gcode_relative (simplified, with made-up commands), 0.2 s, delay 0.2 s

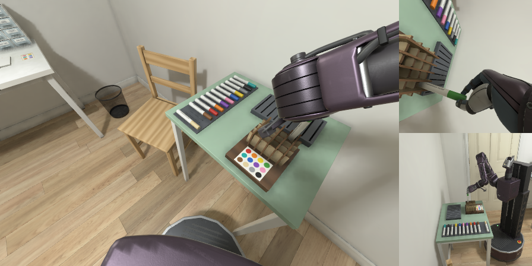R 426 -163 188, 20 -76 -62, 97 24 3, 4, tips 15 27 105, 15 50 105, 5 38 53, -9 36 47, -18 35 43. Base. Camera 122 20 410, 59 17 -79, 28 -96 0

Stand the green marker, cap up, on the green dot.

G91 G1 X0.0 Y0.0 Z0.0 A0.0 B0.0 C0.0 S0.0
